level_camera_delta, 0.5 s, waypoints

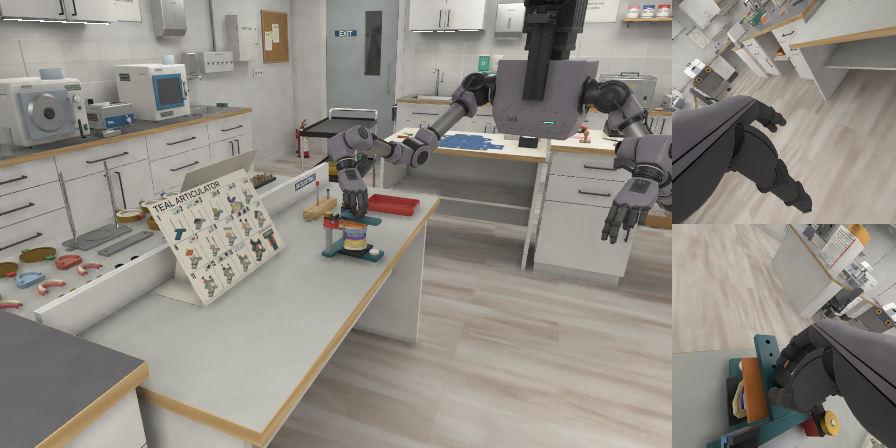R 69 499 1359, 0 100 -1, 37 -1 -93, 30, tips 15 24 124, 22 69 125, 5 69 125, -11 40 66, -27 37 59. L 710 437 1045, 0 100 0, 75 0 66, 96, tips 15 10 124, 26 -103 125, 5 -104 125, -11 -40 66, -27 -37 59. Base. Camera 650, 0 37 93, 100 0 0

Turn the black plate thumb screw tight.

R499498500499460499501t500501500i500500500m500499500r500500500l500500500 L500500500t500500500i500500500m500499500r500500500l500500500 B500500500
